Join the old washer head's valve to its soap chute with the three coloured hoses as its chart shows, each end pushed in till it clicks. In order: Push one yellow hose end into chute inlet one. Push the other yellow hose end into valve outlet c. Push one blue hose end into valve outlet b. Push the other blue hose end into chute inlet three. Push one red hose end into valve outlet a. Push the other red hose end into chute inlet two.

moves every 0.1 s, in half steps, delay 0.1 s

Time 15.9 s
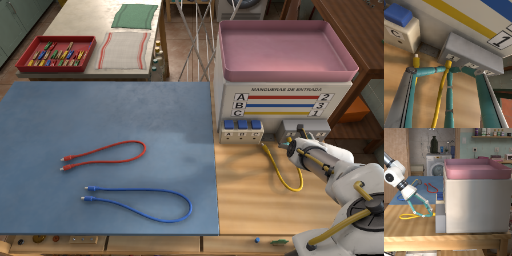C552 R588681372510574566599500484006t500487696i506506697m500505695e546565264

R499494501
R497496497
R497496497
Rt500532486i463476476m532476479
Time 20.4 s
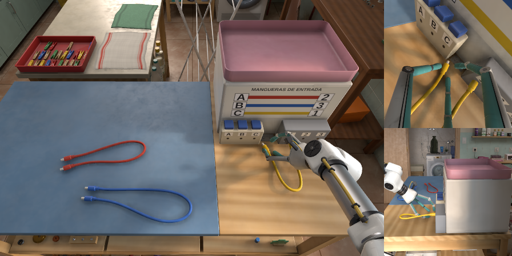C552 R570685371473571566593500538039t500474700i523513700m477513700e561594243

R496524499t500506499i494496499m505497499
R493526499t500512497i486492496m510493497
R493522499t500520494i476486491m518487493
R493514499t500498501i503502501m490501504
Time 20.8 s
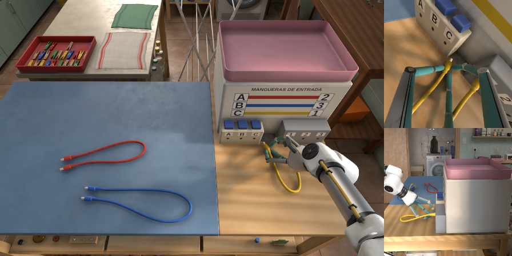C552 R570688371474571566593499537013t500484698i512507697m494507695e561596244

Rt500493502i509504503m483505506
R494506497t500492503i511505504m480506507
Rt500500501i501500502m485503506
Rt500506498i493496498m494499502
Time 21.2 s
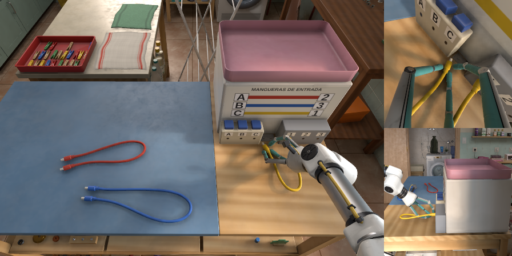C552 R569689371474570566593499537022t500478700i519511700m495507696e561596244

Rt500514496i483490494m505492499
Rt500521493i474485489m516486493
Rt500523492i474485488m520484490
Rt500532486i465478480m530478481
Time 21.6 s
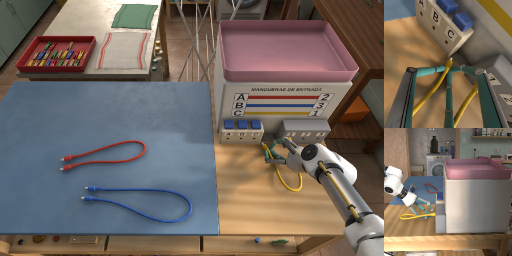C552 R569689371474571566593499537007t500485698i507506697m499505695e561596244

hold
Rt500531487i468479481m529479482
Rt500534485i464477478m532477479
Ri463476477m533476478
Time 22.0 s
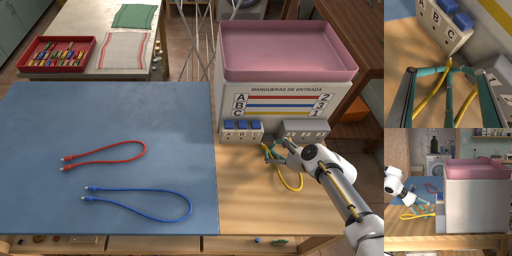C552 R569689371474571566593500537006t500486697i506506697m500505695e561597244

hold
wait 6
Re504522498
Re504528493
Re505534491
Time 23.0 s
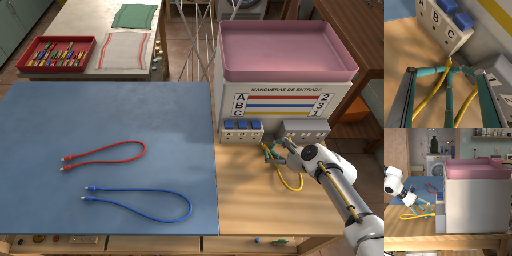C552 R569689371474571566593500537006t500486697i506506697m500505695e561597244

Re504532490
Re504534490
R497502497500500500500e504534490
Re504534493
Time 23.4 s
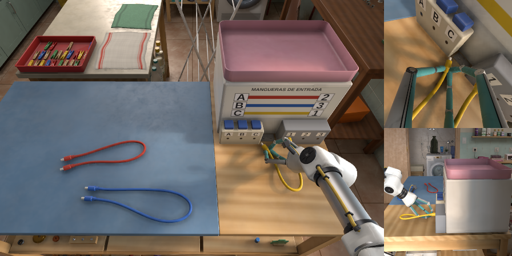C552 R569689371474570566593500537006t500486697i506506697m500505695e562603241

hold
Re503530497
Re503532497
Re503532497
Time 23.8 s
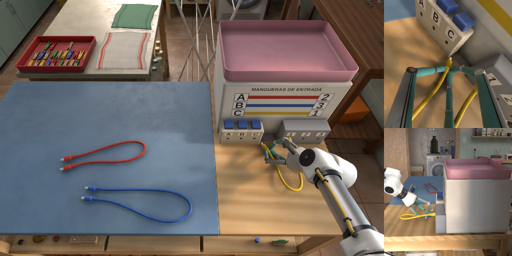C552 R569689371474570566593500537006t500486697i506506697m500505695e562607239

Rt500534485e503534497
hold
R497496494500502500500e501526493
R497482486499508499500
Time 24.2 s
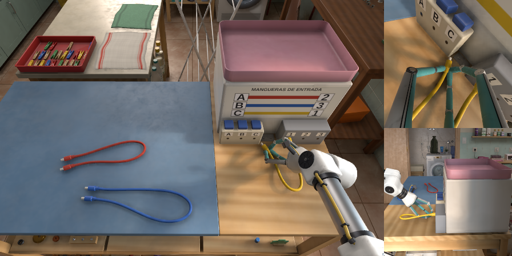C552 R569689371474570566593500537006t500486697i506506697m500505695e563610238

R495468476499518499500
R485460472499530499500t500529488i469479482m527479483
R472464474499540499500t500524491i475483486m521483488
R461474480497546500500e493468466
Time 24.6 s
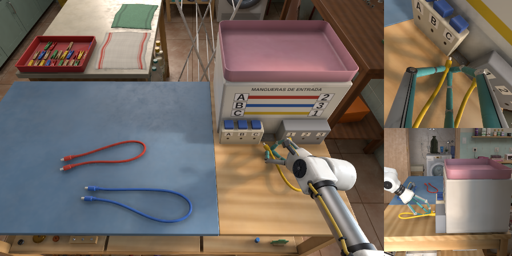C552 R569685367482571568596500526006t500486697i506506697m500505695e562610232

R456478486499548501500
R453482489499548501500m522482487
R452486490500548500500
R450486492500548500500e503530500
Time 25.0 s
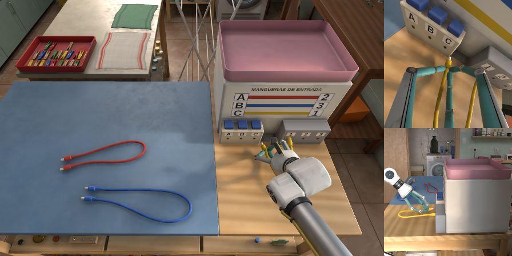C552 R564683365501573568600500499006t500486697i507506697m500506695e561605226

R452486496500546500500e505534515
R455486501501540501500e505530527
R462488503500530500500
R475490504500518500500
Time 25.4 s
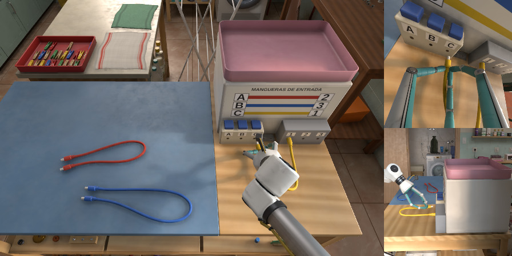C552 R556681365519573565596500472007t500487697i508505697m501506695e562610229

hold
R496496499t500528489i469481482m525479484
Rt500531487i465479479m528477481
Rt500534484i461477475m532474477
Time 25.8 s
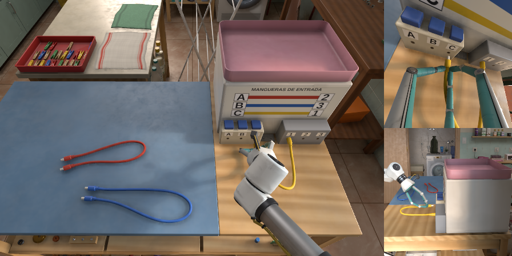C552 R555681365521573565595500469007t500487697i508505697m502506695e562611230

hold
R499496504497502500500
R500496511496502502500t500534485
R499496516494500503500
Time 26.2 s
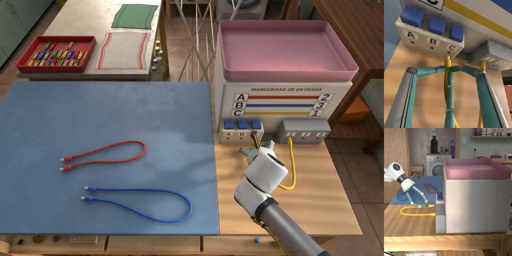C552 R555681365521574564595500469007t500487697i508505697m502506695e562611231

R498496514496500502500
R496496510
R496496510
R499496510
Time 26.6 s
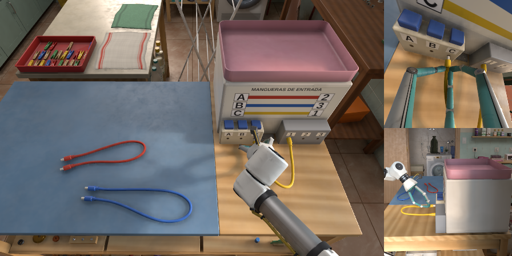C552 R555681368520575562595500469007t500487697i508505697m502506695e563611235

R499496510
R497496509
R497496506
hold
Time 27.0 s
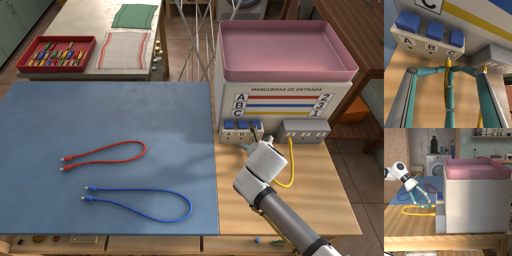C552 R555681369520576562595500469007t500487697i508506697m502507695e563612236

hold
R496494504
R495494509
R495494511
R496494513
R496494513
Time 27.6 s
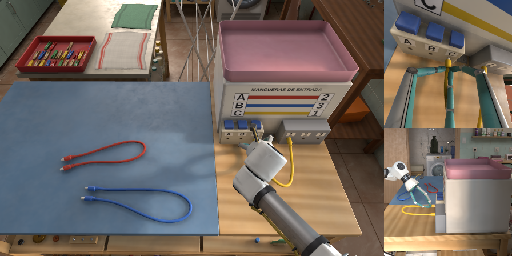C552 R555681370521576562595500469007t500488697i508506697m502507695e563612238

R496492513
R496492516
R498492517
R498492520
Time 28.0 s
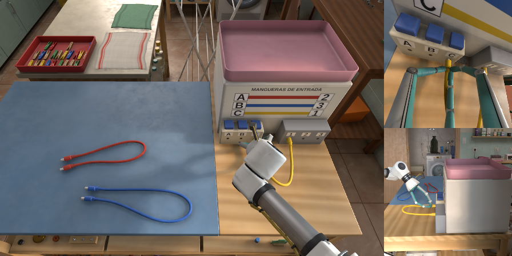C552 R555681371521576562595500469007t500488697i508506697m502507695e563612238

R499492521
R499492524
R499492524
R499492521
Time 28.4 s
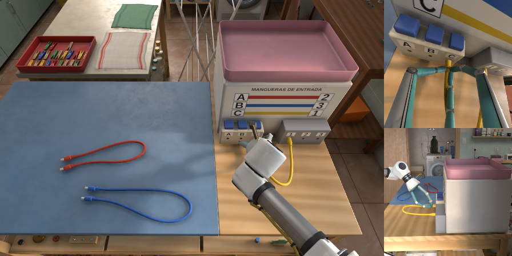C552 R555681372520576562595500469007t500488696i508506697m502508695e563612240

R499490518
hold
hold
R499492513
R497494509
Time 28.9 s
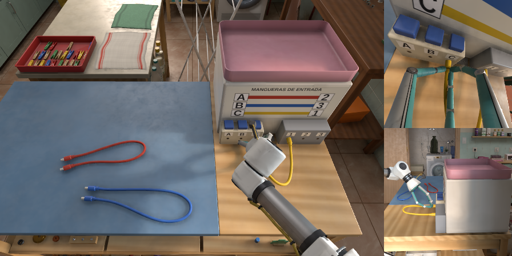C552 R555681372520576561595500469007t500488696i508507697m502508695e563612240

R499494501
R497496497
R496496496
R497496497t500532486i461476476m532475478
